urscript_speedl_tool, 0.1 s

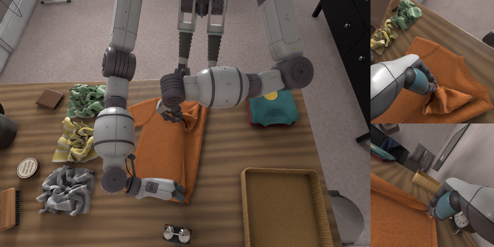R -69 822 78, 48 87 -11, 85 -49 -19, 0, tips 21 50 153, 29 64 155, 4 60 154. L -79 824 408, 43 90 -7, 89 -43 -17, 0, tips 21 -51 154, 29 -68 156, 4 -58 154. Base. Camera 1641, -5 91 41, 100 6 0

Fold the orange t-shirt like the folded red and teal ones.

speedl(in_tool([0.000, 0.000, 0.000, 0.00, 0.00, 0.00]), a=5) # right
rq_move(255) # right
set_thumb([-0.012, -0.111, 0.058]) # right
set_index([0.005, 0.093, 0.043]) # right
set_middle([-0.003, 0.074, 0.026]) # right
speedl(in_tool([0.000, 0.000, 0.000, 0.00, 0.00, 0.00]), a=5) # left
rq_move(255) # left
set_thumb([-0.012, 0.122, 0.057]) # left
set_index([0.003, -0.091, 0.035]) # left
set_middle([-0.010, -0.076, 0.023]) # left
set_base([0.000, 0.000, 0.00])
